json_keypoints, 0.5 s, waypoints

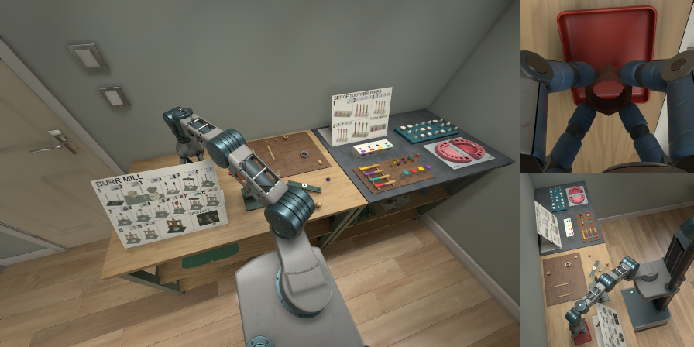R 666 299 929, 0 0 -100, -75 67 0, 40, tips 0 -29 156, 30 0 157, 0 31 157, -29 0 157. Base. Head -15 50. Camera 15 144 1562, 62 -17 -76, -26 -97 0
{"arm": {"points": [666.4, 299.4, 1049.0, 688.6, 279.1, 929.0, 643.6, 319.3, 929.0], "thumb": [0.0, -28.7, 156.5], "index": [29.8, 0.0, 157.0], "middle": [0.0, 30.6, 157.2], "ring": [-29.4, 0.0, 156.9]}, "base": [0.0, 0.0, 0.000], "head": [-0.264, 0.871]}

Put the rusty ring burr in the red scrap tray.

{"arm": {"points": [665.8, 300.2, 1037.6, 683.5, 285.3, 917.7, 648.5, 314.2, 917.5], "thumb": [0.0, -17.3, 152.0], "index": [6.8, 2.0, 146.0], "middle": [-2.0, 8.6, 147.2], "ring": [-9.4, 2.0, 147.9]}, "base": [0.1, 0.0, 0.000]}
